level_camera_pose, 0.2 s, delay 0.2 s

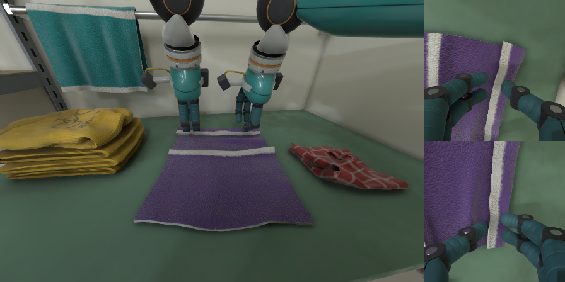R 89 149 360, -5 92 40, -12 -40 91, 16, tips 0 -17 145, 12 16 146, -12 16 147. L -53 141 348, -3 92 40, -10 -40 91, 15, tips 0 17 146, 12 -16 146, -12 -16 147. Base. Head 0 30. Camera 1063, 0 50 87, 100 0 0
R522537340495592540488460591016t500500500i500500500m500500500 L487535337497592540490460591015t500500500i500500500m500500500 B500500500 E500500

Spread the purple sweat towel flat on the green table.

R522536343495593537488462592016 L486534340497593537490462592015t500500499m500500499
